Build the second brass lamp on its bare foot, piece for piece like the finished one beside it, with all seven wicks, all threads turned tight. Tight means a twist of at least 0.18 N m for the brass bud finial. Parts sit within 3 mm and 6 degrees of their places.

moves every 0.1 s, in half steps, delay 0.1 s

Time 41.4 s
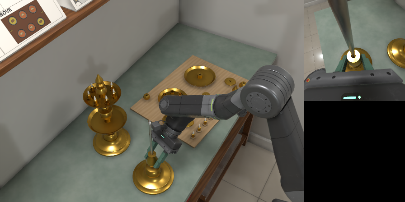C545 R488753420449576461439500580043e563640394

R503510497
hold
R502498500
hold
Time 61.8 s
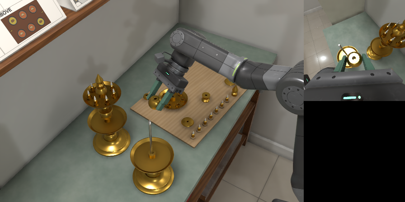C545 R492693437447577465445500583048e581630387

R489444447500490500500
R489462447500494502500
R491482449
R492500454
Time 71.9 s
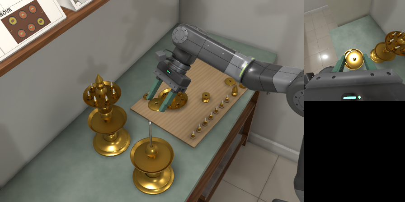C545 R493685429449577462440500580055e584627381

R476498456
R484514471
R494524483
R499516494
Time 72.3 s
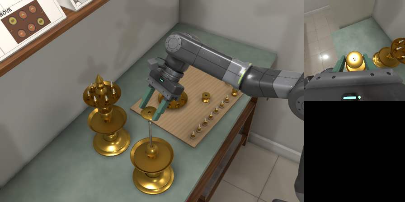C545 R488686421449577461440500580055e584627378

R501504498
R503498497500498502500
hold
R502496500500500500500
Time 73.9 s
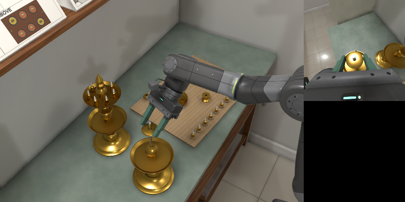C545 R488708420449577461439500579055e580628381

R501578498
R504566499
R504544499
R501524498500500500513
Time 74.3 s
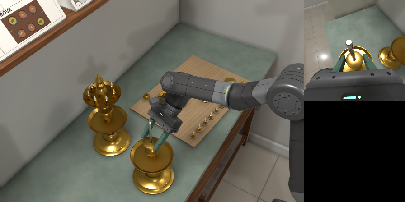C545 R488725420449577461439500579055e575631385

R501508498
R501502498
hold
hold
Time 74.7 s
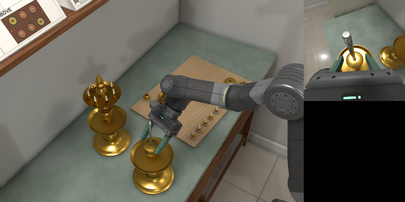C545 R488727420449576461439500579068e574632386

R502498500
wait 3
R517486510
R533472525
R536468536500502500500
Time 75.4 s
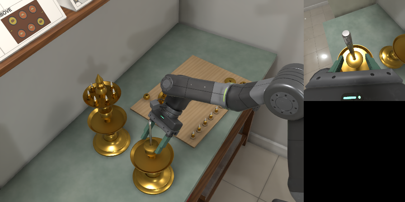C545 R488726421449577461439500579068e574632386

R525476543500506500497
R503494551500512500500
R482510558500516500500
R465524571500520500500
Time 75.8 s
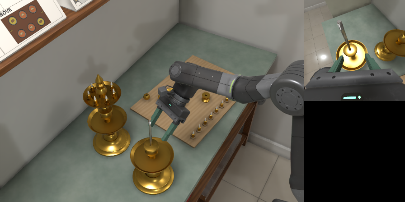C545 R494721431447577463443500582068e577632389

R455532584502526500495
R455534592502528501500
R463534596500530502497
R474534600500532500500
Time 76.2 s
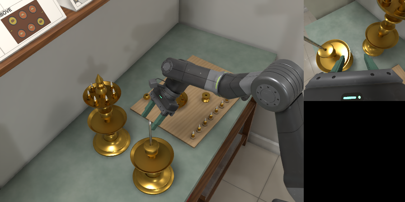C545 R485728450442577473459500591060e569639399

R481534604502532500497
R490534606502532501500
R496534606500532502500
R500532605500532502500
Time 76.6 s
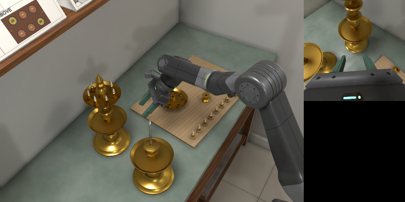C545 R480736473437577488482501598054e564648410

R503532607502534500494
R503532607502534500500
R501532607502532501497
R502532605502532501500
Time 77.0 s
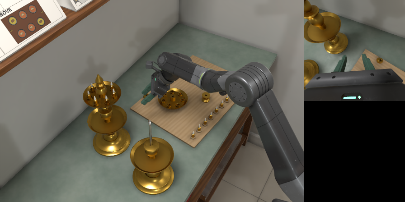C545 R480744497436577503506501600048e560659421

R503530602502532500500
R501526586502526500500
R500524566500520502500
R502526541500514502500
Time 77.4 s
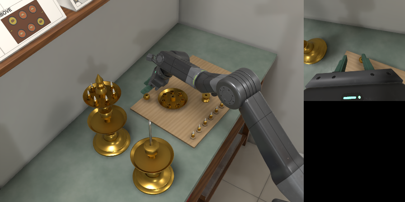C545 R480751520439577517528500596045e557673431

R503528520502508500497
R501518506
R500504500
hold
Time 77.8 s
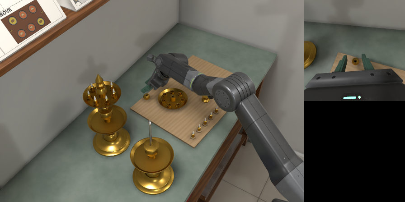C545 R481757526440577522534500594045e556679434

hold
hold
hold
R501520498
R501544498
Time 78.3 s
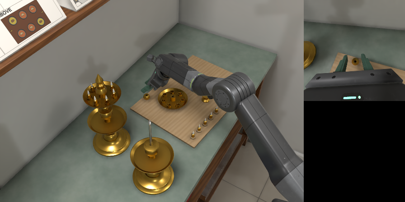C545 R481757526440577522534500594042e555679434

R501558498
R502554500
R501540498
R501524498
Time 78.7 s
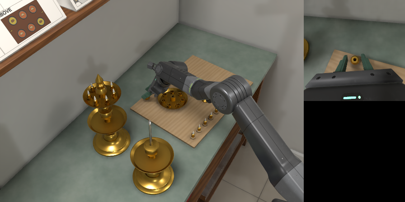C545 R481769526440577522534500594042e554684437

hold
R501502498
R501498498500500502460
R500498498500500500460
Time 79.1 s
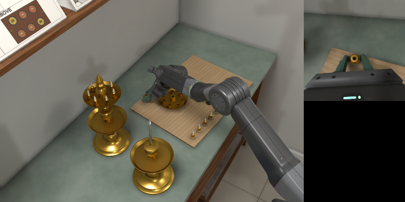C545 R481772526440577522534500594042e554686437

R500496498500500500460
R501498498500500500461
hold
R501498498
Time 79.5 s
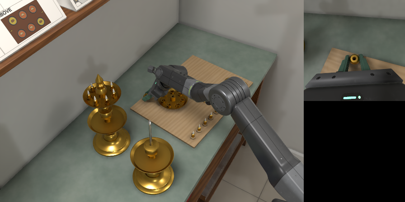C545 R481772526440577522534500594031e554686437

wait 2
R501478498
R501458498
R502442491
R502436483500496500500
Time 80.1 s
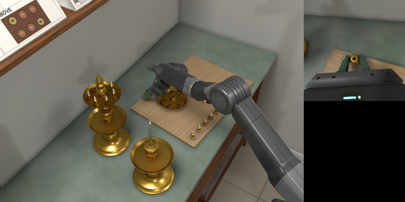C545 R481768526440577522534500594031e554684436

R501438465500490500500
R503442446500484500500
R504438429500480500500
R506434420500476500500
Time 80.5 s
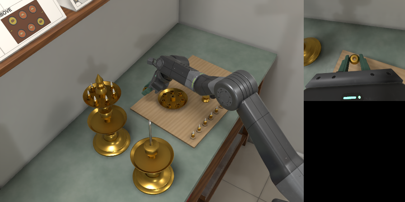C545 R481756519438577518528500596031e557673431

R507430414500474500500
R506430412500474500500
R504430412500474500500
R505432414498474500500
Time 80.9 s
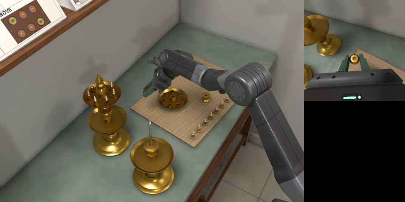C545 R482741501436577507510499600031e562658421

R507430414498474500500
R506430412500474500500
R506430412500474500500
R507430414500474500500
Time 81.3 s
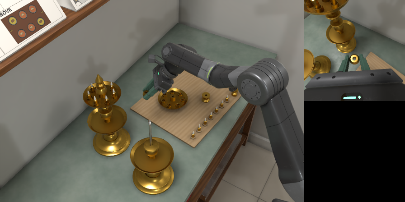C545 R483726482436576494490500600031e567646410

R507430414500474500500
R506432412500474500500
R509430413498474500500
R509430413498474499500
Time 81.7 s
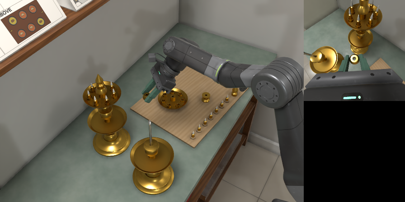C545 R484711463438576482471499596031e572638400

R509430413500474498500
R507430414500474500500
R507432416500476500500
R508436417500476500500
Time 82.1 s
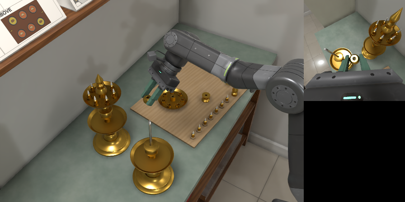C545 R486696444443577470453500588031e577632390

R508446426498480500500
R506460436498486500500
R505480445500492500500
R504498451500496500500
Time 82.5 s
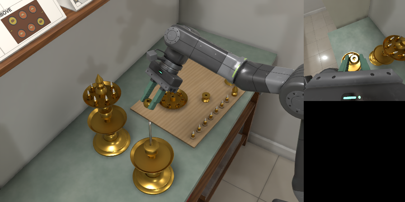C545 R487685428448577462441500581031e581628382

R504514466
R504522483
R502516493
R501504498
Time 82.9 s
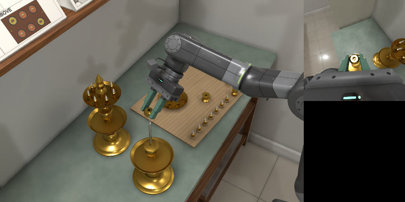C545 R488687421449577461439500580031e584627378

hold
hold
R502512500
R502526500
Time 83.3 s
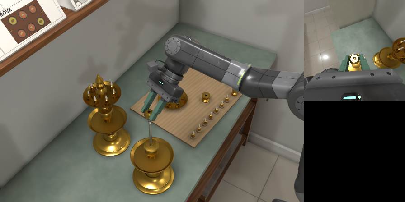C545 R488688420449577461439500580031e584627378

R501526498
R503520497
R503518497
R502526500
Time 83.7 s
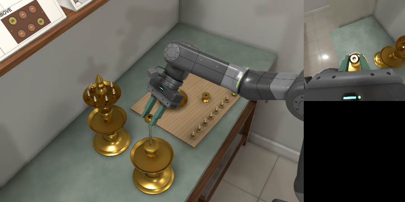C545 R488694420449577461439500580031e583627379

R502546500
R502564500
R501574498
R501580498
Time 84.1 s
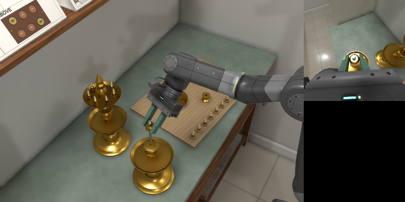C545 R488706421449577461439500580031e581628381

R502574500
R502562500
R503540497
R503522497500500500513
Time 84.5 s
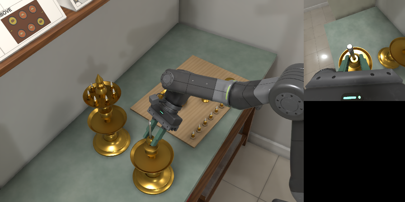C545 R488722420449577461439500580031e576631384

R502508500
R502502500
hold
hold
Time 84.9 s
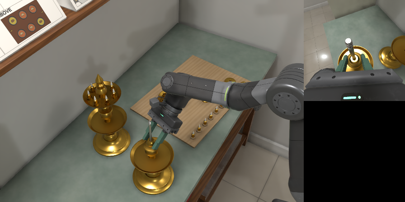C545 R488724420449576461439500580044e575631385

hold
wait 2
R517486510
R535472524
R547468538500502500500
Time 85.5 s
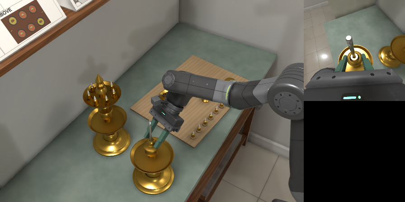C545 R490722422449577461439500580044e576631385

R551474547500504500503
R552492557500508500500
R552508565500514500500
R554520573500516500500
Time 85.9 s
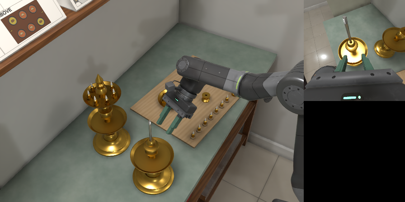C545 R501719434447576463444500583047e581630387

R558524580502518500503
R561524584502518500500
R561524584500518500500
R561526584500520500500
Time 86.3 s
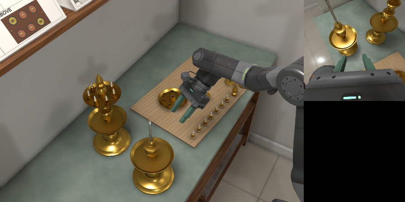C545 R514724452442576471455500589050e584632395

R561526584500520500503
R561524584502518500500
R559524584502518500500
R561524584502518500500
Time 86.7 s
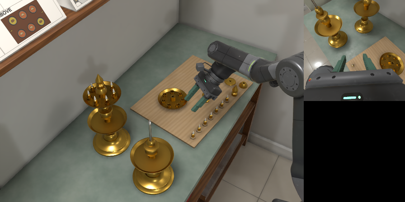C545 R528730472439576480469500595053e587635405

R561524584500520500504
R561526584500520500500
R560526582502518500500
R560524582502518500500
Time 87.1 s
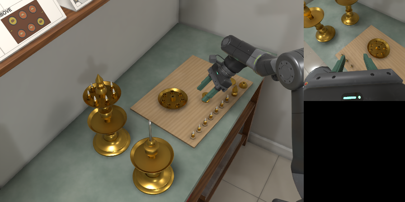C545 R541736491436576489483500599057e591641417

R561524584500518500504
R561524584500520500500
R561524584502520500500
R561524584502520500500
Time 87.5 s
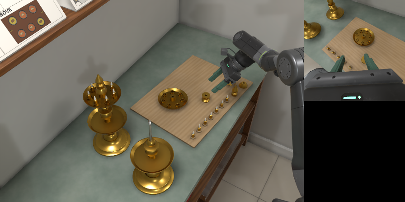C545 R553741508435576496495501600061e596649428

R561526584500520500503
R561524584500518500500
R561524584502518500500
R560524582502520500500
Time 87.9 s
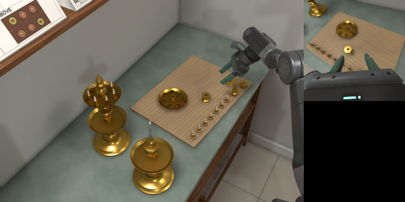C545 R569747530436577507511501599064e602660439

R557522578500518500503
R548520566502514500500
R538520550502512500500
R522524529502508500500
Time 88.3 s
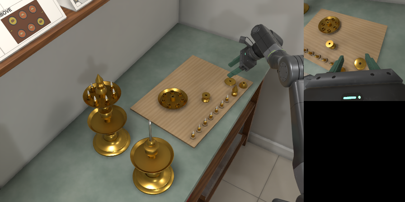C545 R580753546438577515523500597067e608672449

R512528514500504500500
R503516505
R500504500
hold
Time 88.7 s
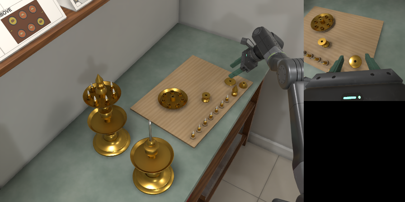C545 R583758549438577516526501597067e609678452

hold
R500522498
R500546498
R499558496
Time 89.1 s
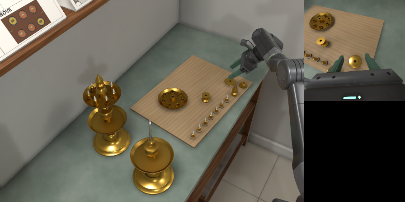C545 R583761549438577516526501597067e609679453

R499556496
R501542498
R501524498
R501508498
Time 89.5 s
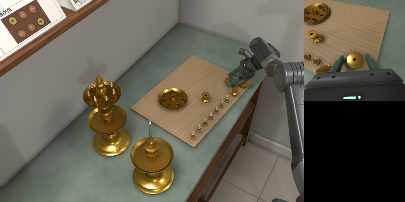C545 R583772549438577516526501597067e609685456

hold
hold
R500498498500502500460
R500498498500502500460
R500500498500500500460
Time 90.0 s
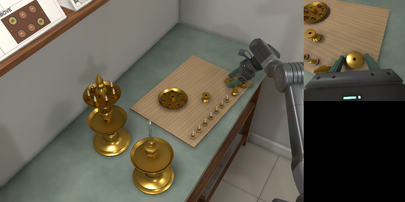C545 R583773549438577517527501596067e609685456

hold
R500500498500500500460
R500498498500500500490
R500498498500500500490
R500498498500500500490
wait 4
R500480498
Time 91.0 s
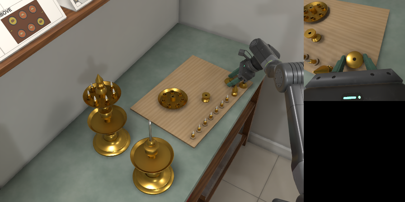C545 R583773549438577517526500596055e609685456

R499460496
R498444492502498500500
R492442485502496501500
R482448471500494502500
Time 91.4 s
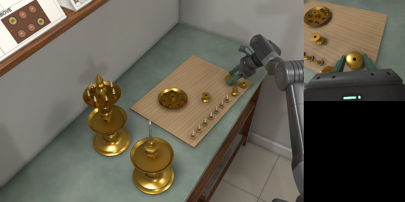C545 R582766549438577517526500597055e609681454

R471458458498492500500
R458456443500488500500
R449452428500484500500
R445448423500482500500
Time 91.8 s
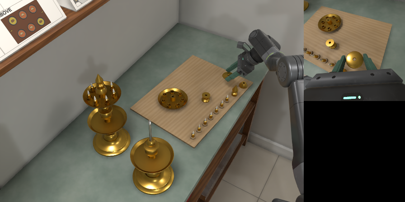C545 R576756540437576513520500598055e606670447

R445448421500482500500
R445448421500484500500
R445448421498484500500
R445448423498482500500
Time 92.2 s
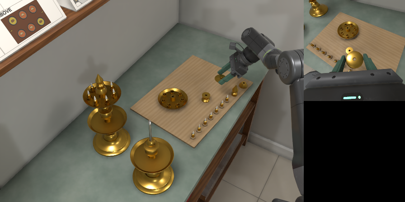C545 R563745523436577505507499600055e601656436

R445450423500482500500
R445450421500482500500
R445448421500484500500
R445448423500484500500
